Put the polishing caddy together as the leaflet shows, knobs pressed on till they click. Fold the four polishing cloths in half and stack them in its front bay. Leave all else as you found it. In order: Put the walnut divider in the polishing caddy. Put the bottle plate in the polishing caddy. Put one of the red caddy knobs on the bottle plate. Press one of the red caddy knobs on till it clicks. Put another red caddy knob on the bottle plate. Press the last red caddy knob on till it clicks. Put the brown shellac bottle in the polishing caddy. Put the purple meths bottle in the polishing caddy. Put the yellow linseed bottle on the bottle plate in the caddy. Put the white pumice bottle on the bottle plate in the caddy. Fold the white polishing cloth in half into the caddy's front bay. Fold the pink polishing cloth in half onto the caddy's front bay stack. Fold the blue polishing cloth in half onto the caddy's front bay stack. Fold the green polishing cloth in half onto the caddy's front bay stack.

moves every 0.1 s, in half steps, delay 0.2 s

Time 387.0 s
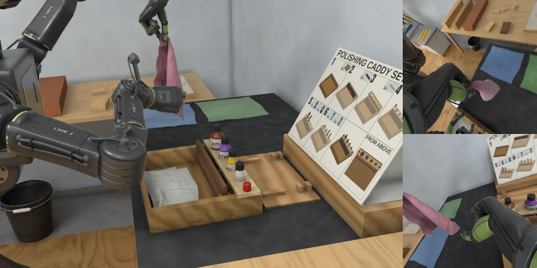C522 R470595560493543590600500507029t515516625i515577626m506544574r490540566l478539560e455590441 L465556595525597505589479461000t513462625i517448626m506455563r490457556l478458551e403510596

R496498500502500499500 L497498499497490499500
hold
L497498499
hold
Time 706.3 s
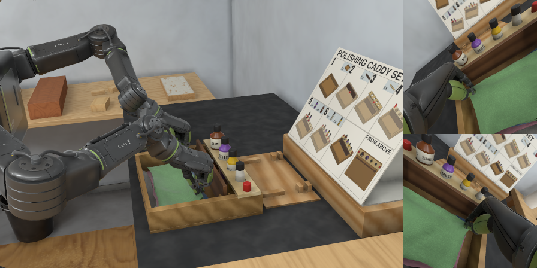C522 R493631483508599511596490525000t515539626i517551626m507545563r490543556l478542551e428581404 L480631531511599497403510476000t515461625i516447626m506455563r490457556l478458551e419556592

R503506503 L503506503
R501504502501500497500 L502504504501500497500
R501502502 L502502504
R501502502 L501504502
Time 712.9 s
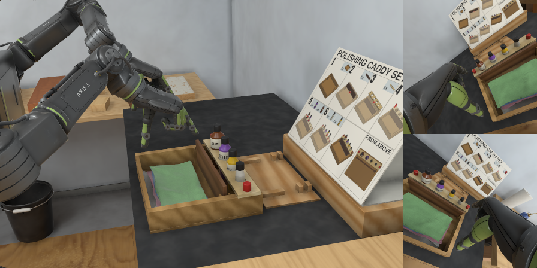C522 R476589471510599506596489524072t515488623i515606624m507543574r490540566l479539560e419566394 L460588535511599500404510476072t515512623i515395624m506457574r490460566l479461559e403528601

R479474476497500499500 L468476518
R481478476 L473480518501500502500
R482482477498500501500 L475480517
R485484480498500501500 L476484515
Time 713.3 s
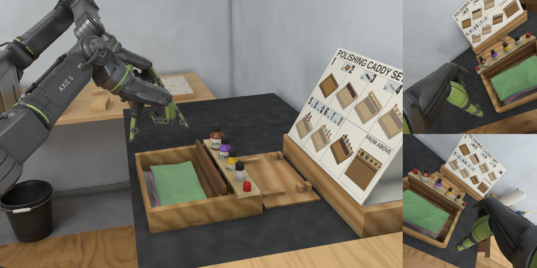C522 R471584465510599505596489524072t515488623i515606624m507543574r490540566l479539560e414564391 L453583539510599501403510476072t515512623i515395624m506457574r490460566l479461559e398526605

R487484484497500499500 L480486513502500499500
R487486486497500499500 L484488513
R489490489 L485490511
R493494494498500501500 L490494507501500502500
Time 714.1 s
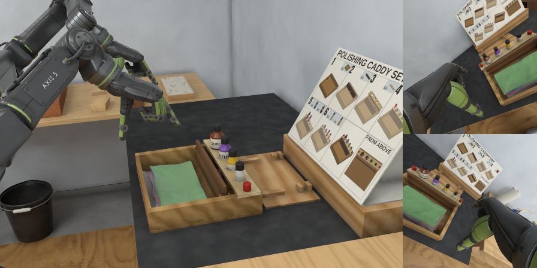C522 R468580460510599502596490524072t515488623i515606624m507543574r490540566l479539560e410564388 L448580543509600502403510476072t515512623i515395624m506457574r490460566l479461559e394524608

hold
hold
hold
hold
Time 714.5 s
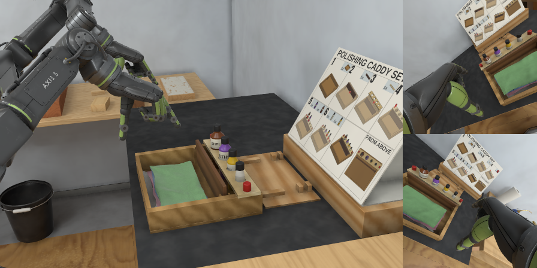C522 R468580460510599502596490524072t515488623i515606624m507543574r490540566l479539560e410564388 L448580543509600502403510476072t515512623i515395624m506457574r490460566l479461559e394524608

hold
hold
hold
hold
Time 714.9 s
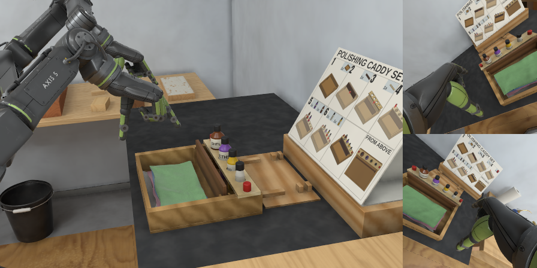C522 R468580460510599502596490524072t515488623i515606624m507543574r490540566l479539560e410564388 L448580543509600502403510476072t515512623i515395624m506457574r490460566l479461559e394524608

done
